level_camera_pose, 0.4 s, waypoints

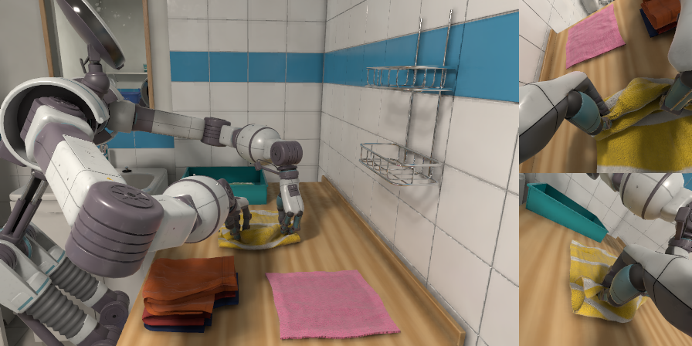R -63 498 1105, 13 95 28, 38 -31 87, 0, tips 22 42 154, 29 62 155, 5 62 153. L 88 499 1130, -13 95 28, -39 -31 87, 2, tips 18 -40 154, 26 -61 154, 7 -63 154. Base. Camera 543, 0 26 96, 100 -1 0
R484625526513595528538469587000t500500500i500500500m500500500 L522625533487595528461469587002t500500500i500500500m500500500 B500500500

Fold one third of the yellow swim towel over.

R484625526511596525538472588000t503530489i499481493m501494497 L522625532488596526461472588000t506470490i503518493m500507496
